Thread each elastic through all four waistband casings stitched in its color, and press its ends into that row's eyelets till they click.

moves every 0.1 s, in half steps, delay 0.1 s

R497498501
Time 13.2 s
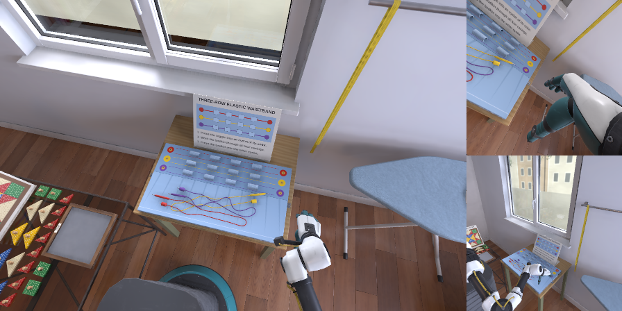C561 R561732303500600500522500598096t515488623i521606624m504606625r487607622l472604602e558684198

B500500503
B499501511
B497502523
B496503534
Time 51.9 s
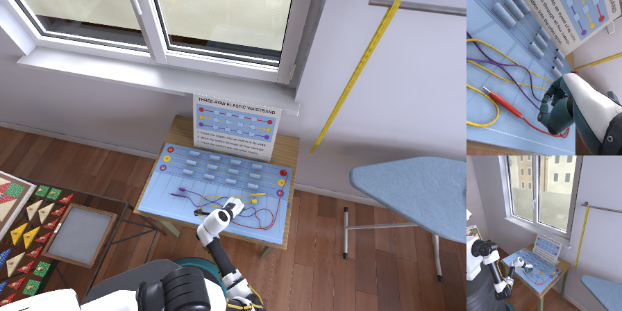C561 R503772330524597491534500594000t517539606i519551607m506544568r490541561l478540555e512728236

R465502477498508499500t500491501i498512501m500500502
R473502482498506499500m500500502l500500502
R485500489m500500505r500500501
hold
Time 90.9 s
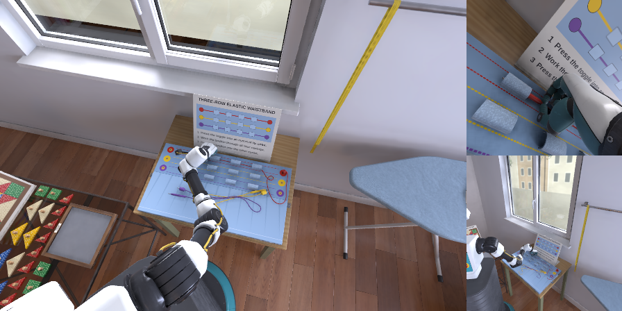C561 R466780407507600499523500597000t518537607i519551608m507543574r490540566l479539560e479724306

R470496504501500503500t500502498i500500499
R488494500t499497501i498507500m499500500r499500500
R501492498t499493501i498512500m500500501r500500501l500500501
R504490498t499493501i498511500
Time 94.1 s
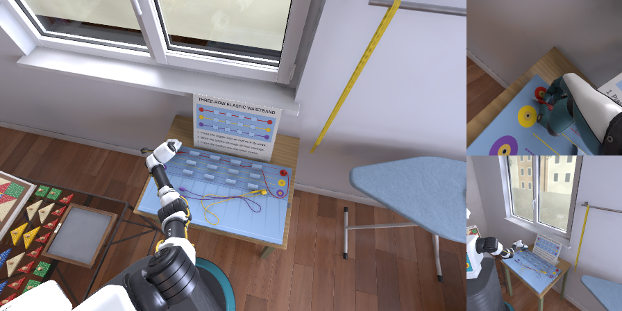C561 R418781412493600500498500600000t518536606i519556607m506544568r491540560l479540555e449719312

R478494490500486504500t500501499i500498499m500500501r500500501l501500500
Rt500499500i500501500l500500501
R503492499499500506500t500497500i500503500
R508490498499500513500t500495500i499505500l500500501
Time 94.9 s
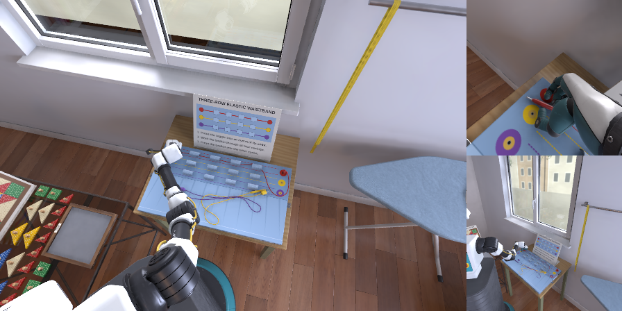C561 R419780411471596497492500600010t518529607i518565608m506543572r490541564l479539557e459721311

R530496501498500536500r500500502l500500502
R528496500498500531500
R517496498498500520500r500500501
hold
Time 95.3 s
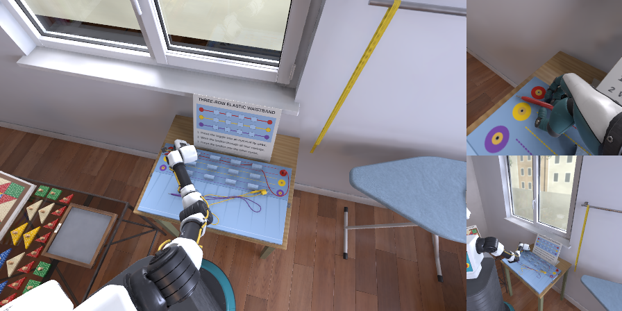C561 R423780411451587496492500600010t518529606i518565608m506543574r490540565l478539559e468721312

hold
hold
hold
R501498498502496501500t500505500i501495500
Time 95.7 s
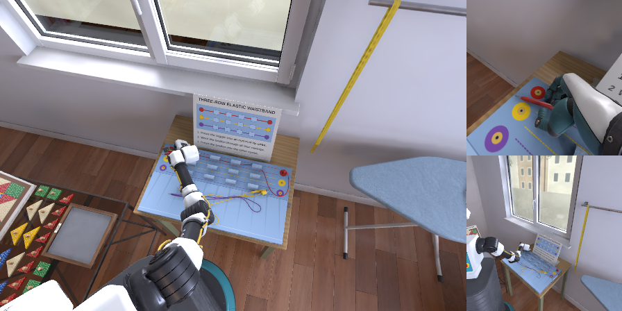C561 R423780411450587496492500600010t518529606i518565608m506543574r490540566l478539559e469721312

R500502500502492501500
R500502500i500495500
R498500499i500495500
Ri500495500
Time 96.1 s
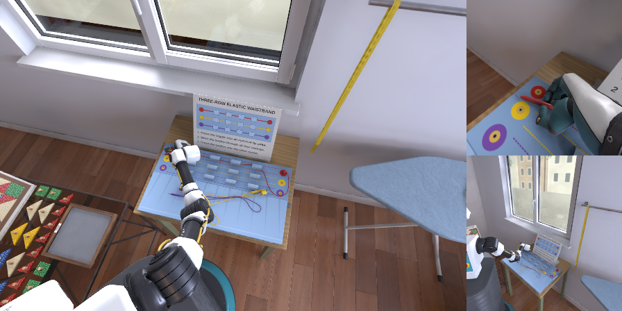C561 R423781412450587494488500599003t518534606i518560608m506543574r490540566l478539559e468720314

R499496497t500501500i501495500
Rt499502500i500498500
R499498497t500501499i500498499
R500496496t500506496i501493495m500500498r500500498l501501498
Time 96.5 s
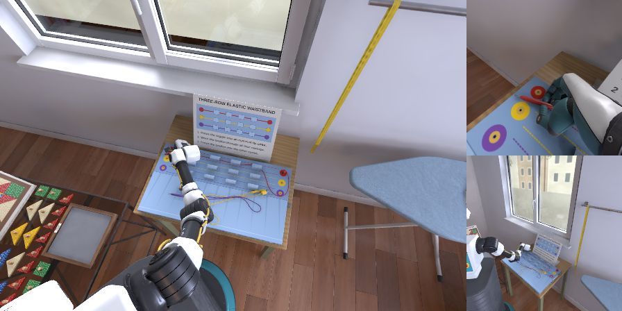C561 R423781412450587494488500599000t518535606i519556608m506543574r490540566l478539559e468720314

R500492496t501511494i502489493m500500497r500500497
R499486497500500496500t501512494i502489493m500500497l501501497
R498480496501498491500t501509496i501491496m500500497r500500497
R493474492503494483500t501506497i499494497m500500497r500500497l500500498
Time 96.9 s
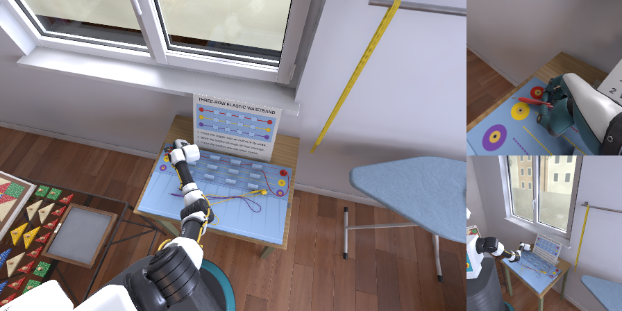C561 R423779412453588494488500599000t517536606i521555608m506543570r490540562l479540556e468720313

R492470491506490478500m500500497l500500498
R490464494509486473500i500494497m500500497r500500497l500500498
R489460498510482471500m500500497l500501498
R486458504511480469500
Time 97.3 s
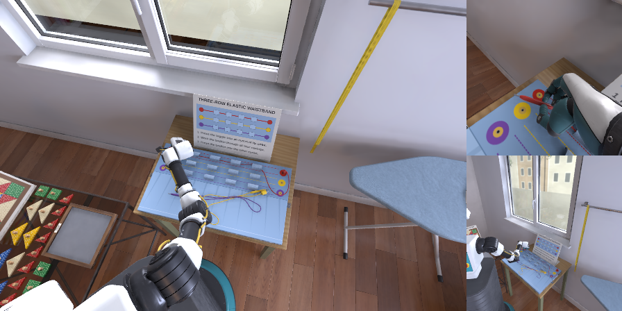C561 R422774411469595495480498598000t518536606i519555608m506543567r490540559l479540554e466721312

R486460504513478470500m500500497r500501498l500501498
R486460504513476470500
R486462504512478472500
R486462504512478472500m500502499r500501499l500501499
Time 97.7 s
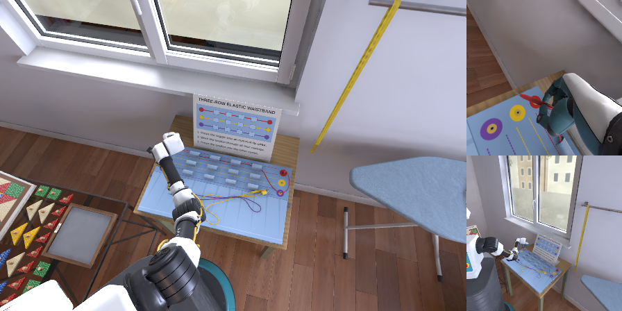C561 R420766412491600501463496593000t518536606i519555608m506544563r490541557l478541552e461720314

R488462505513476470500
R488462505513476470500
R488464505513478473500r499501499
R490466506514478476500
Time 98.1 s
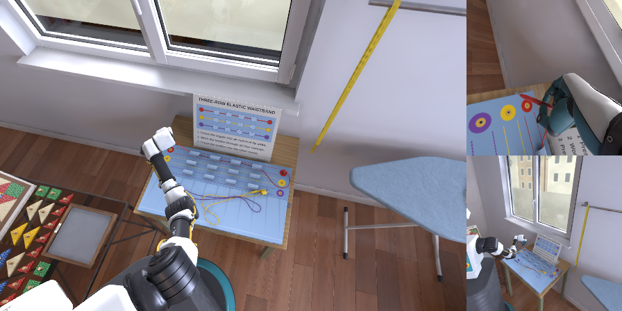C561 R418759414511599510447498585000t518536606i519555608m506545563r490542556l478542551e455718315

R492468509516476477500
R495470513517474478500
R496474514520472481500
R498476515521472484500
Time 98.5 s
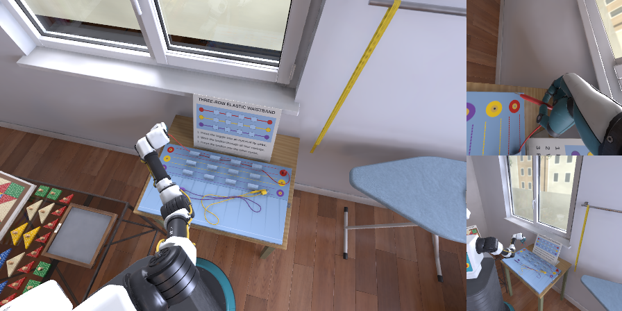C561 R417753418524594525432498573000t518536606i519555608m506545563r490543556l478542551e451717315

R500476516521472484500i502494496r500501500
R497474517521472484500i501494496
R497476517521472484500
R501482514521472484500t501505498
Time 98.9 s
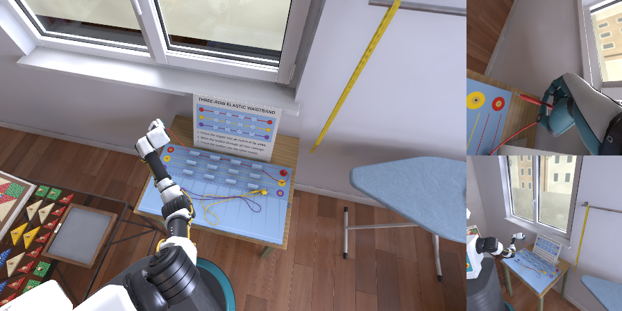C561 R417747423528584547416498554000t518536606i519555608m506545563r490543556l478542551e452717316

R503492511522472485500t500506497
R504504505523472488500
R503516499522472490500t501508496i502492495
R506530494524470491500t501506497i502494496
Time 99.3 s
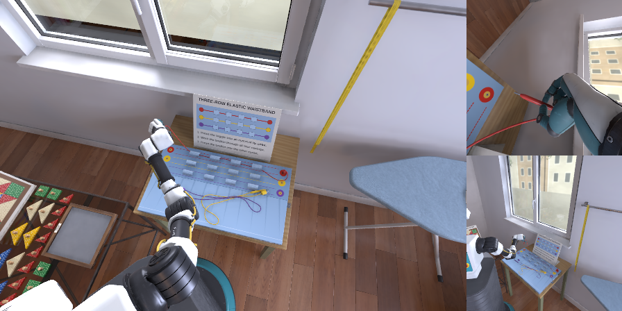C561 R418748426524572565406499535000t518535606i519555608m506545563r490543556l478542551e456719313

R506538490526470492500i501494497
R505540484525472493500t500507497i500493496
R500538479525472496500t500506497i500494496
R496530475524476498500
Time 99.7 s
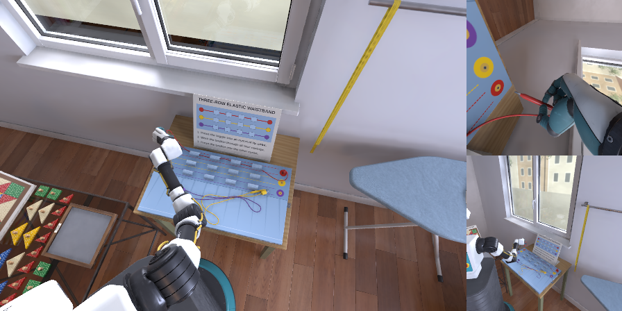C561 R418756424513559579401500517000t518535606i519555608m506545563r490543556l478542551e462723309

R496524475520480498500t501506497
R496518479515484497500
R496510486510490499500
R498502492
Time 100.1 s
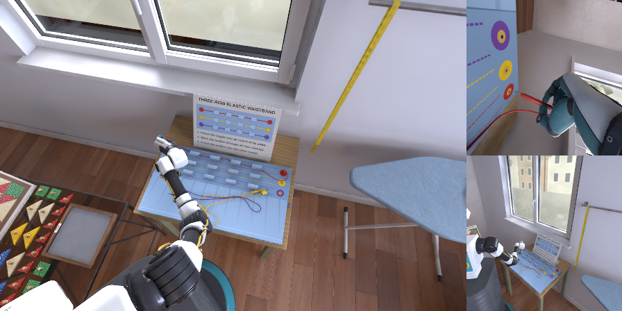C561 R417761420503548588400500503000t518535606i519555608m506545563r490543556l478542551e467726304

hold
hold
hold
R497480501498500499500
R495462504496504500500
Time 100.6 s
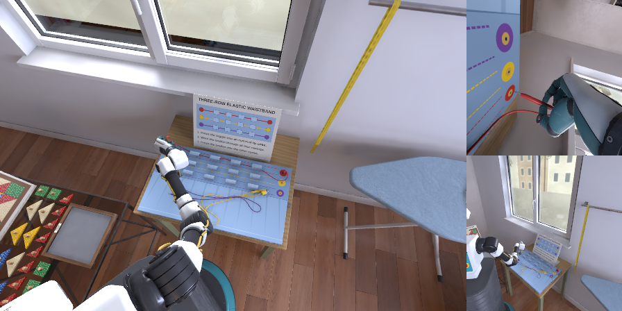C561 R417761420502547588400500502000t518535606i519555608m506545563r490543556l478542551e468727304

R493434508493508500500
R491416511490510501500
R492408514490510501500
R494418510493510500500
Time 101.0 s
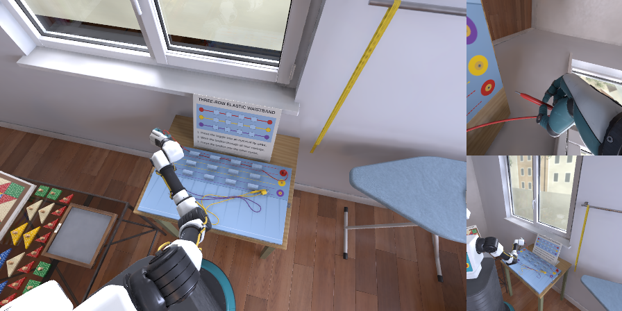C561 R415745423507553584400500509000t518535606i519555608m506545563r490543556l478542551e465724308

R497460501502504497500
R502506489513496494500
R507550481520490493500
R510574475525488493500
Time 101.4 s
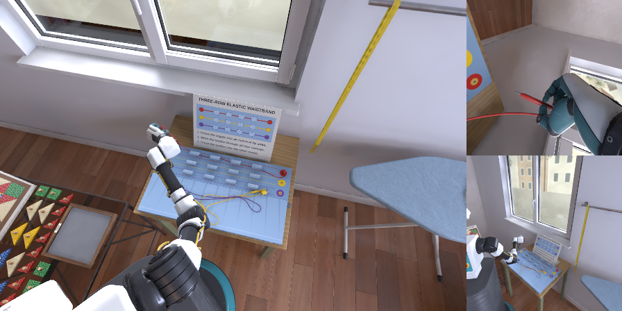C561 R415744422508547588400502507000t518535606i519555608m506545563r490543556l478542551e466725306

R509580480519490495500
R505564487514494496500
R501544494
R499526495503498499500
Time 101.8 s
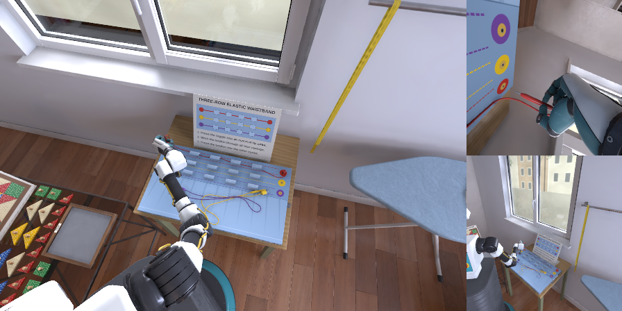C561 R417758420505537593400505503000t518535606i519555608m506545563r490543556l478542551e467728302

R499508497
hold
hold
hold
R499498497498500499500
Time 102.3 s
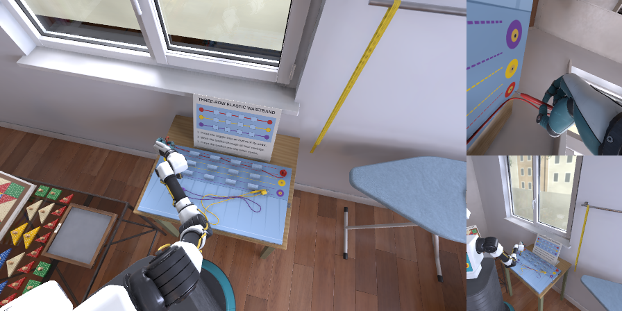C561 R417761419504537593400505502000t518535606i519555608m506545563r490543556l478542551e467728301

R499504497
R499506497
R499506497
R499504497
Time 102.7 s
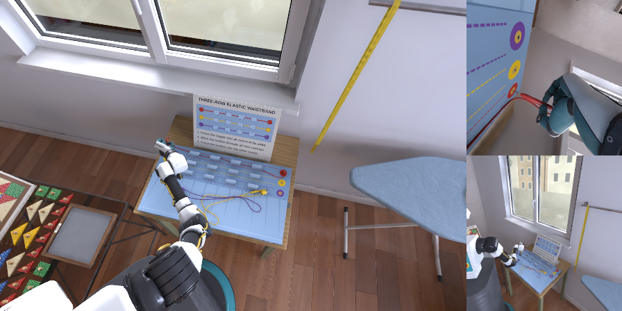C561 R417762420504538593400505502000t518535606i519555608m506545563r490543556l478542551e466728301

R499502497
R499500497
R499502497
R499504497
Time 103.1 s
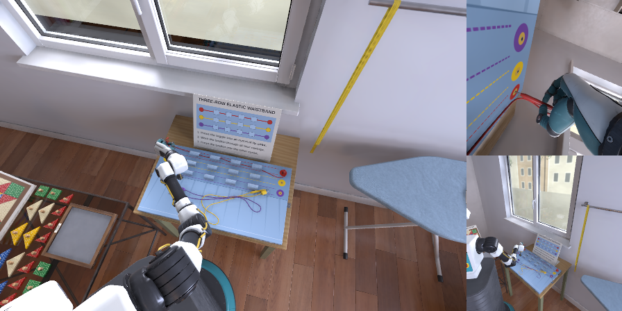C561 R417763420504537593400505502000t518535606i519555608m506545563r490543556l478542551e466728302

R500504496t500506497
hold
Rt500507497i501493496
Rt501508496i502492495
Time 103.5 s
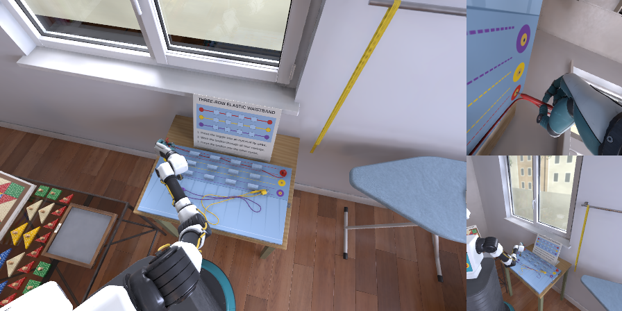C561 R417764419504537593400505502000t518536606i519555608m506545563r490543556l478542551e466728302

Rt501510495i502490494
Rt501511494i502489493
R502502497t502516491i503485489
R503506495t503519488i504482486
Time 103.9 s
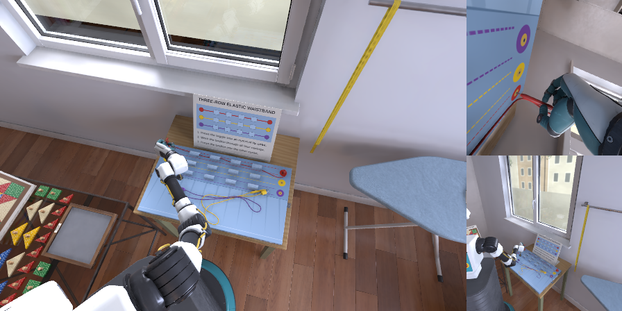C561 R416764419504537593400505502000t518536606i521555608m506545563r490543556l478542551e466728302

R505510496t503520488i502481486
R505512496i504481486
R503514495
R500514496
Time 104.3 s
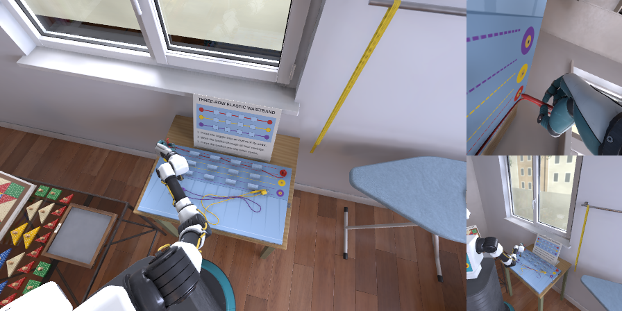C561 R417766419504537593400505502000t517536606i519555608m506545563r490543556l478542551e466728302

R500518496
R503518495
R503520495
R503518495
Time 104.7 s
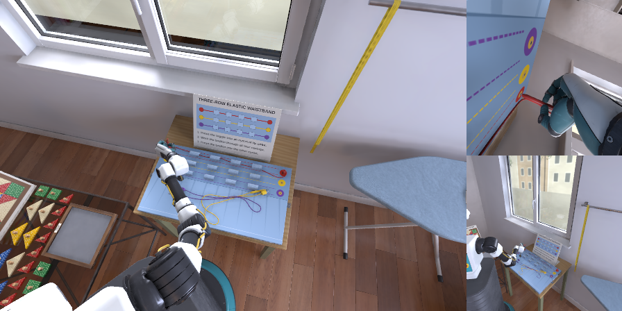C561 R417766419504536593400505502000t516536606i519555608m506545563r490543556l478542551e465728302

hold
R500502496
R500496496
hold
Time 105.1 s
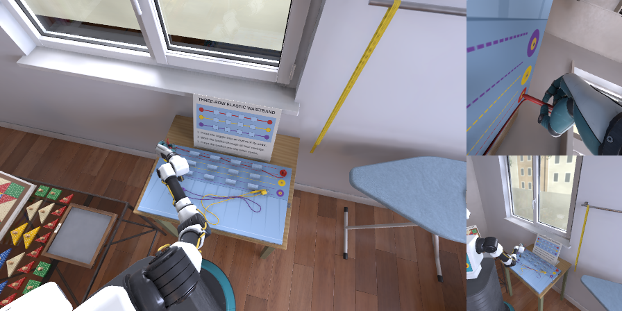C561 R417768419504538593400505502000t516536606i519555608m506545563r490543556l478542551e466728302

hold
hold
R499494497
R499492497t504515492i503485490
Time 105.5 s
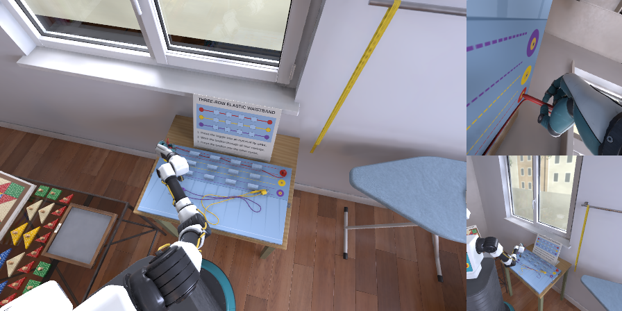C561 R417767419504538593400505502000t516536606i519555608m506545563r490543556l478542551e466728302

Rt501505498i501494497
R501496498t500499500i500501500
Rt499496500i499503500
R499498497t499494500i499505500
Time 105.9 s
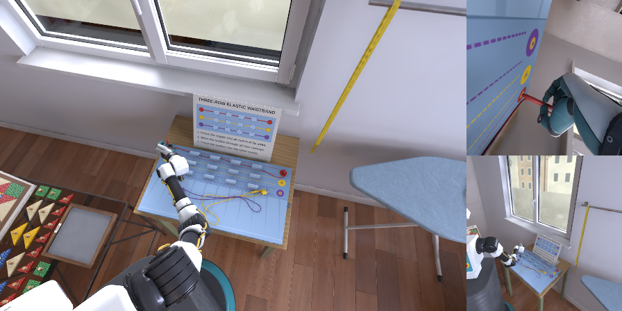C561 R417767419504538593400505502000t516536606i519556609m506545563r490543556l478542551e466728302

Rt499487501i498515499m500499505r500498503l501498503
R498494499t501491501i499512499m500498507r500499503l501497504
R498486499t501495500i499507499m500498507r500498506l500499503
R499478495m500500506l501498503
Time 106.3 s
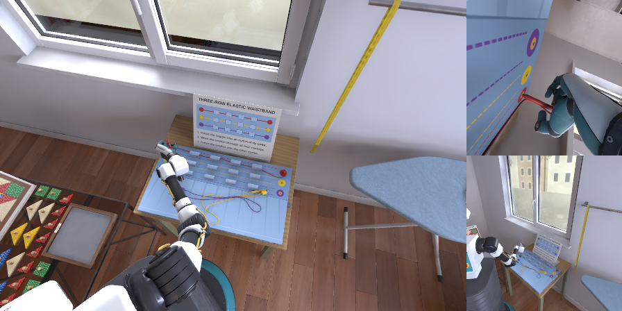C561 R417767420504538593400505502018t516524607i517570608m506543569r490541560l478540555e465728302

R499478478m500500504r500500502l501498503
R500480461497502501500m500500503r500500502l501499503
R499480449492506502500r500500502
R501478445484512504500r500500502
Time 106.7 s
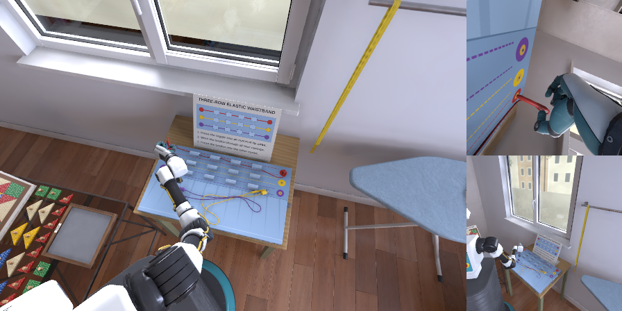C561 R417763413505540591400505504017t517524606i517570608m506543574r490541564l479539558e468731296

R506480450478518506500r500500502l500500501
R509482457474520508500l500500501
R509486461473520510500
R508484463474520508500
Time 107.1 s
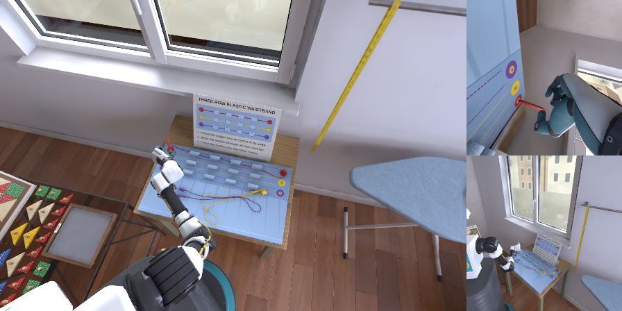C561 R419761404513555583401501515017t517524606i517570608m506543574r490541565l479539559e470733291

R508488470478516506500
R505490480484512504500
R502492489
R499494495
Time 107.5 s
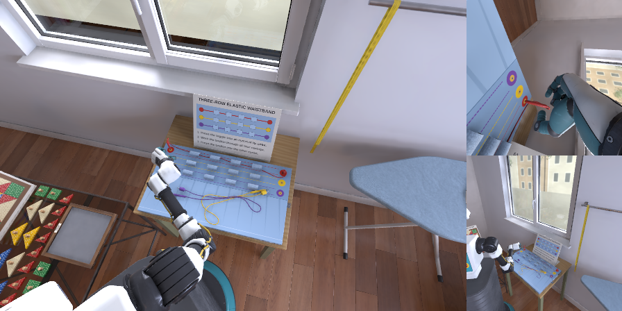C561 R420760398519567572403500526017t517524606i517570608m506543574r490541565l479539559e470734289

R499498497500502500500
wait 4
R498496499
hold
hold
